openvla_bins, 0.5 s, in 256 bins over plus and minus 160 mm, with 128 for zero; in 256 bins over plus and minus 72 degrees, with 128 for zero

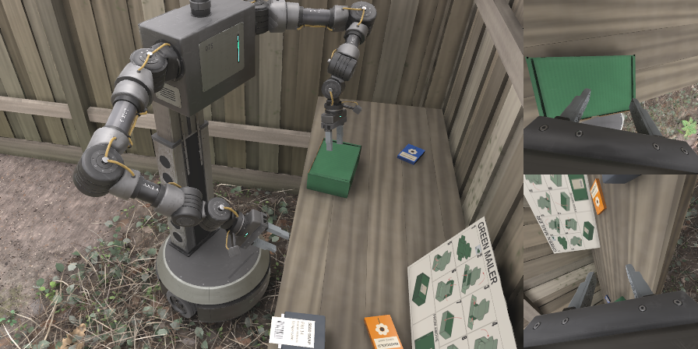R 47 189 1280, 84 40 37, -54 65 53, 53. L 267 -111 1657, 8 92 37, -59 35 -73, 70. Base. Camera 1948, 1 -76 -65

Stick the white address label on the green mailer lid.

101 193 41 128 133 138 133 128 128 128 128 128 128 162 128 128 128
